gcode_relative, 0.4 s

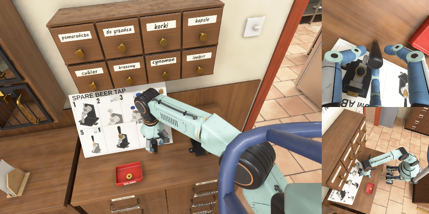R 530 257 73, 0 1 -100, 18 98 1, 41, tips 0 -29 147, 25 14 147, -25 14 146. Base. Camera 66 345 746, 69 -20 -69, -33 -94 -6

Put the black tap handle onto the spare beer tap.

G91 G1 X0.0 Y0.0 Z0.0 A0.0 B0.0 C0.0 S31.9
M100 (thumb) 0.0 5.0 -0.1
M100 (index) -4.8 -1.6 0.6
M100 (middle) 3.1 -2.0 0.1
